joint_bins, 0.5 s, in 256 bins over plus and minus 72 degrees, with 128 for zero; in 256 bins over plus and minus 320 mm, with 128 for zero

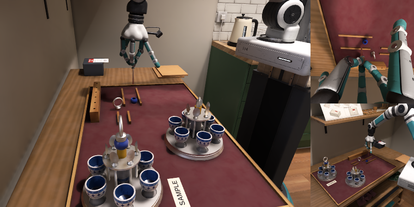R joints 21 35 93 3 47 -46, 625 -204 187, 9 0 -100, 91 41 8, 4, tips 0 -9 146, 104 -34 137, 7 8 147, -7 8 148, -102 -33 138. Torso joints 741. Base. Camera 937 601 431, -42 -79 -45, -89 45 4

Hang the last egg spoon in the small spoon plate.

107 108 146 129 135 84 0 128 128 128 128 128 128 128 128 128 128 128 128 128 128 128 128 128 128 128
